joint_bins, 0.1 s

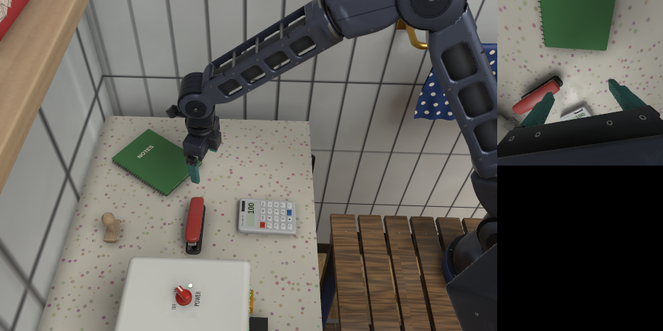R joints -49 34 33 99 -22 54 19, 351 615 107, 0 -1 -100, 95 -32 0, 102. Camera -451 480 1042, 65 2 -76, 3 -100 1

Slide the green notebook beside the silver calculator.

125 136 125 113 129 135 131 236
